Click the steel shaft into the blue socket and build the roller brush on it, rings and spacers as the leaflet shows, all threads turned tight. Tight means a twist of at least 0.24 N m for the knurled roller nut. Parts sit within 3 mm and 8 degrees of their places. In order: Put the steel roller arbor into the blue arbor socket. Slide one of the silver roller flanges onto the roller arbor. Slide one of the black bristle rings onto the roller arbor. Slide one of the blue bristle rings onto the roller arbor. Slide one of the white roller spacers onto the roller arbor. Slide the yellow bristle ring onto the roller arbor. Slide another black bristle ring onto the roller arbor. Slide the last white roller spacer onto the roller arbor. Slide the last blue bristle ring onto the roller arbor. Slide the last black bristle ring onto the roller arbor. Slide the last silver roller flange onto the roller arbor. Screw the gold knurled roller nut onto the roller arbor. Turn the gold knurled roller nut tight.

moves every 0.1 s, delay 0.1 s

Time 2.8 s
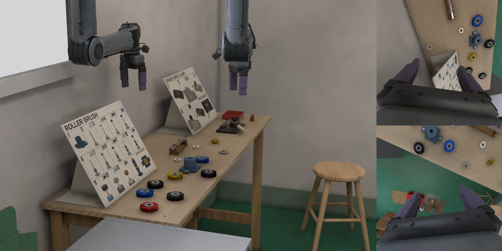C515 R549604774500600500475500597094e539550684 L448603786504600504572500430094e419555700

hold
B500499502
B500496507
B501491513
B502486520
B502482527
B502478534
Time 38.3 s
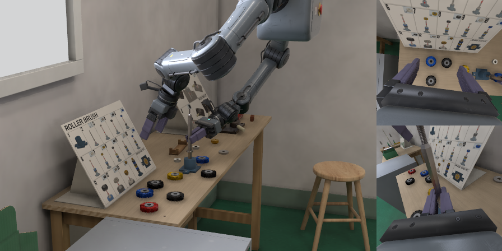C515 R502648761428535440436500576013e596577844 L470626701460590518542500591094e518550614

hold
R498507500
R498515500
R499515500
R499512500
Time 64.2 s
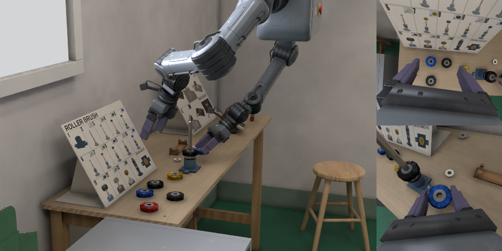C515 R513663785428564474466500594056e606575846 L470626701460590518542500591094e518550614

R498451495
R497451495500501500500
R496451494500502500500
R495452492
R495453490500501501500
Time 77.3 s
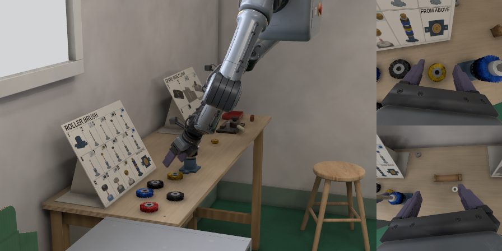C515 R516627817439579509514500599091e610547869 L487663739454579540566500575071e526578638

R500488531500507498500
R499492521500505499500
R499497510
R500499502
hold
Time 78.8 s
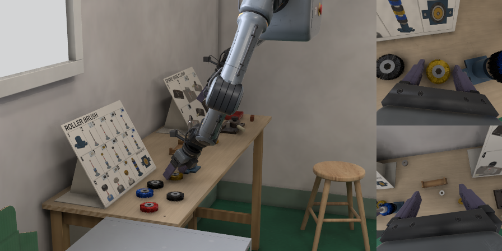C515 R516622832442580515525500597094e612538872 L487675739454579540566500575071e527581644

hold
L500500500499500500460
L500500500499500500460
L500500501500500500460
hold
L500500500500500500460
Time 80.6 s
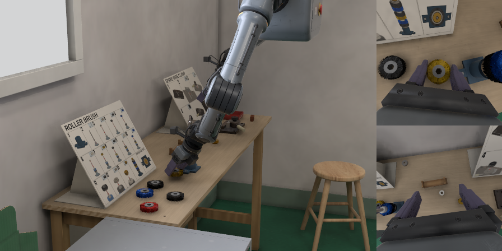C515 R516622832442580515525500597094e612538872 L487670739454580540566500575056e526580642

L503453505500506500500
L504452507500509499500
L504451508500509499500
L504451508500509500500
L505452509500509500500
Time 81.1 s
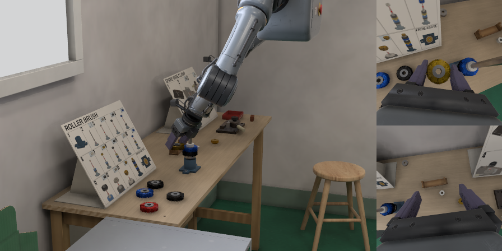C515 R516622832442580515525500597094e612538872 L489645742459580544574500567056e521571633

L506453512500509500500
L510458520500509500500e491501509
L515466528500509499500
L519480535500507499500
L518492537500505500500
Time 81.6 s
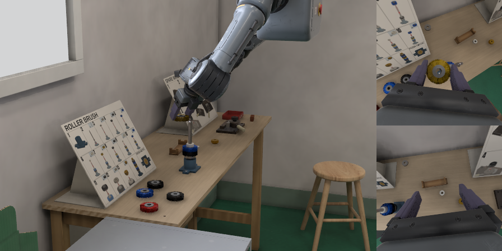C515 R516622832442580515525500597094e612538872 L494621751468580551585500553056e515569635

L516499530500503500500
L511501520500502500500
L505502509
hold
hold
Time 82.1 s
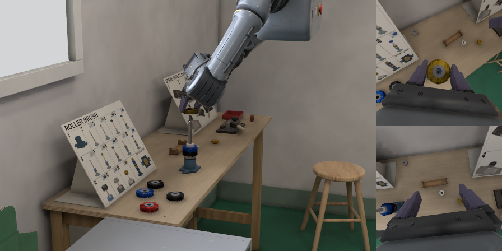C515 R516622832442580515525500597094e612538872 L502619764470580553588501548056e514576648

hold
L500507500
L500514500
L500516500
L500516500
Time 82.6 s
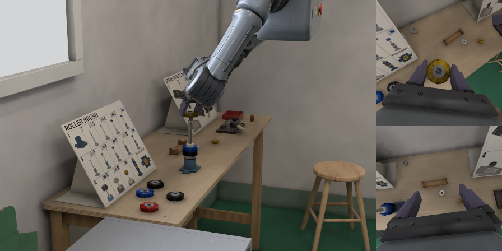C515 R516622832442580515525500597094e612538872 L502623764471580552587500548056e514575647

L500515500
L500513500
L500507500
hold
L500500500
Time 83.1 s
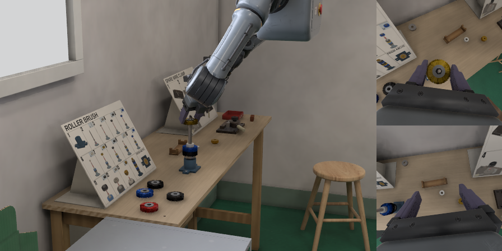C515 R516622832442580515525500597094e612538872 L502629764471580553588500548056e514575646

hold
L500502500
L500509500
L500518500
L500527500e505504502
L500532500e506506503
L500529501e505505504
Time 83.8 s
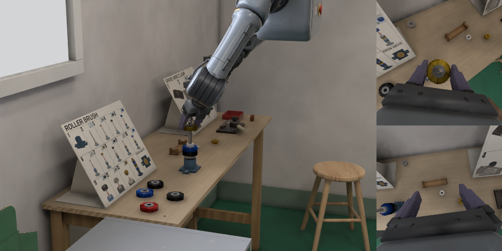C515 R516622832442580515525500597094e612538872 L502637764471580553588500548056e515576647

L500523500
L500516500
L500510500
L500505500
hold
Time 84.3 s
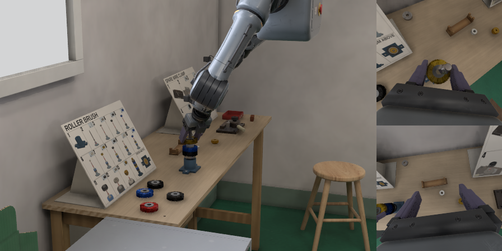C515 R516622832442580515525500597094e612538872 L502648765470580553588500548056e516578649

hold
L500500500500501499516
hold
L500500500500500500500
hold
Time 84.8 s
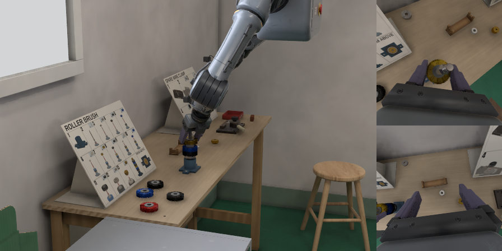C515 R516622832442580515525500597094e612538872 L502649764472580553588500548056e516578649

hold
hold
L501499499
L505497490
L510495479
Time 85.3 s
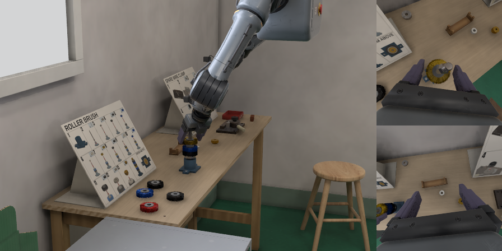C515 R516622832442580515525500597094e612538872 L502648764471580553588500548072e516578649

L511495465500499500500
L506496457500498500500
L491503460500492500500
L476511466500485500500
L467516468500483500500
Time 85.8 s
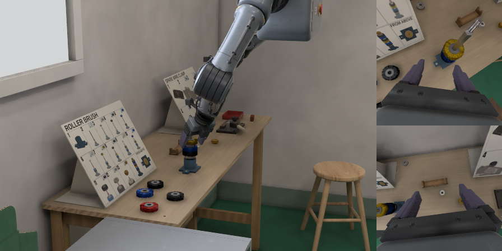C515 R516622832442580515525500597094e612538872 L500649743465580549581500559072e519570632

L462518466500483500500
L460518464500483500500
L461518465500484500500
L462518466500484501500
L465517469500485501500
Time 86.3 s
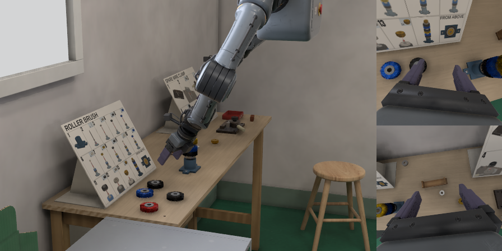C515 R516622832442580515525500597094e612538872 L480658726453580537561499579072e520568629

L474513476500489500500
L482508484500492500500
L491504491
hold
hold
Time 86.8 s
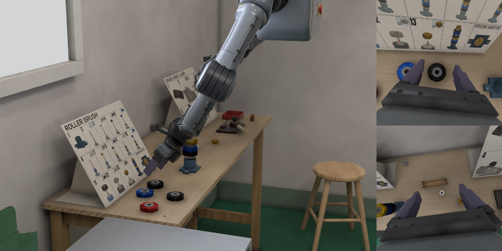C515 R516622832442580515525500597094e612538872 L469663716447580529548499588072e521568629

hold
L500508501
L500517501
L501521500
L501522499
L500519499
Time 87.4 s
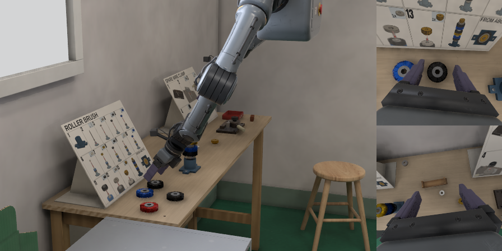C515 R516622832442580515525500597094e612538872 L470669717447580529548499588072e521571632

L500514500
L500507500
hold
L500500500
L500500500499500500460
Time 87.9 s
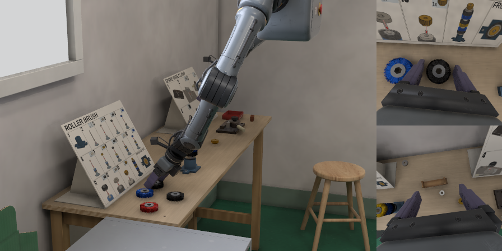C515 R516622832442580515525500597094e612538872 L470676716447580529548500588072e522574635

L500500500499500500460
L500500500500500500460
hold
L500500500500500500460
L500500500500500500490
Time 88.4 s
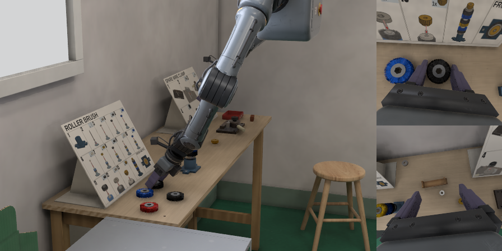C515 R516622832442580515525500597094e612538872 L470676716447580529548500588056e522574635

L500500500500500500490
L500500500500500500490
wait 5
L500488501
L501475503500501500500
L504465507500503500500
L508459513500505500500
